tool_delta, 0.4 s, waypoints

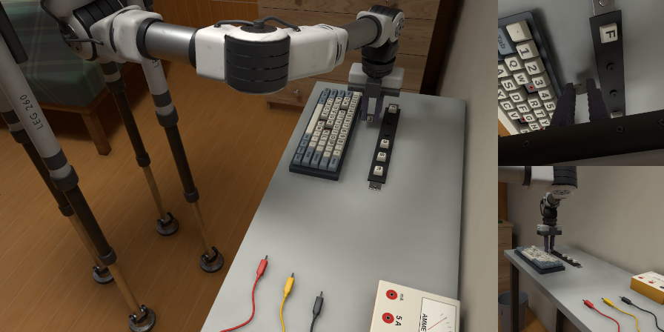R 229 629 798, -1 100 -3, 94 0 -35, 17. Base. Camera 662, -6 69 72, 100 9 0

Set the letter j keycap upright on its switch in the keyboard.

R505500502500437500493 B500500500
